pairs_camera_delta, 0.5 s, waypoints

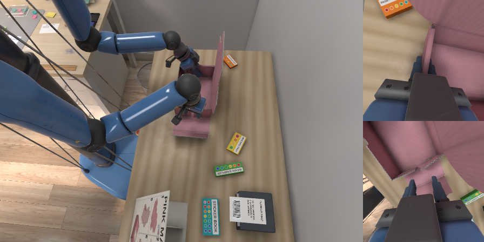R 44 -34 851, 11 30 95, 92 33 -21, 43. L 86 -231 1034, 57 42 71, -11 89 -44, 14. Base. Camera 1591, -5 -45 -89

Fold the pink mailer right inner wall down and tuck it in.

R: position x=+1 y=+77 z=-27 rotation rx=+15.1 ry=+11.8 rz=+24.3 grip=-37 | L: position x=+1 y=+6 z=+7 rotation rx=-0.3 ry=+0.9 rz=-0.6 grip=-4 | base forward=+0 left=+0 turn_left=+0.0
